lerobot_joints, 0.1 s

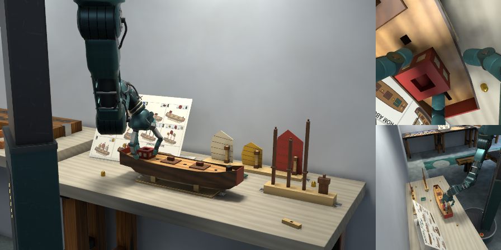R joints -67 22 86 -42 -101 -99, 316 369 853, 4 4 -100, -91 40 -2, 69, tips 0 -44 153, 37 21 153, -37 22 153. Torso joints 706. Base. Camera -245 -1280 1377, 40 89 -24, 91 -41 0
{"j1.pos": -67.4, "j2.pos": 21.9, "j3.pos": 85.6, "j4.pos": -42.2, "j5.pos": -101.4, "j6.pos": -98.7, "grip.pos": 47, "thumb_x.pos": 0.0, "thumb_y.pos": -43.5, "thumb_z.pos": 152.6, "index_x.pos": 36.5, "index_y.pos": 21.1, "index_z.pos": 152.6, "middle_x.pos": -37.3, "middle_y.pos": 21.6, "middle_z.pos": 152.8, "t1.pos": 705.7, "forward.pos": 0.0, "left.pos": 0.0, "turn_left.pos": 0.0}

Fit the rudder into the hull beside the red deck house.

{"j1.pos": -67.4, "j2.pos": 22.0, "j3.pos": 86.1, "j4.pos": -42.3, "j5.pos": -101.8, "j6.pos": -99.1, "grip.pos": 48, "thumb_x.pos": 0.0, "thumb_y.pos": -44.1, "thumb_z.pos": 152.6, "index_x.pos": 37.5, "index_y.pos": 22.0, "index_z.pos": 152.2, "middle_x.pos": -37.6, "middle_y.pos": 21.8, "middle_z.pos": 152.9, "t1.pos": 705.8, "forward.pos": 0.1, "left.pos": 0.0, "turn_left.pos": 0.0}
